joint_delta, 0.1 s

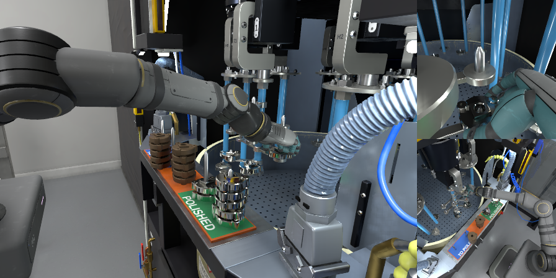R joints 51 66 68 78 86 -27 -81, 706 -71 951, 45 51 -73, 74 -67 0, 31, tips 12 9 105, 12 68 105, 5 37 56. Torso joints 523. Base. Camera 283 -549 1163, 41 86 -29, 90 -43 1

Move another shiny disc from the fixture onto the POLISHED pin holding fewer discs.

R512486522500536483466485t502520497i502481497m500500498
